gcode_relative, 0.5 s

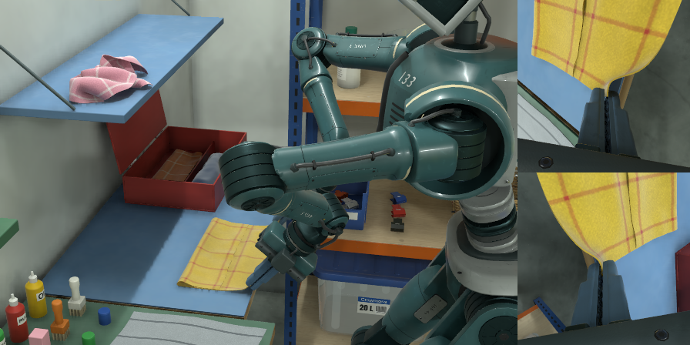R 368 -123 29, 64 1 -77, 77 1 64, 2. L 376 128 27, 64 0 -76, -76 0 -64, 2. Base. Camera 147 1266 799, 17 -89 -42, -98 -19 0

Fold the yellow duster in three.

T1 G91 G1 X23.5 Y0.0 Z24.4 A-0.1 B15.4 C-0.1 S0.0
T2 G91 G1 X18.1 Y1.5 Z26.3 A0.1 B14.9 C0.2 S0.3
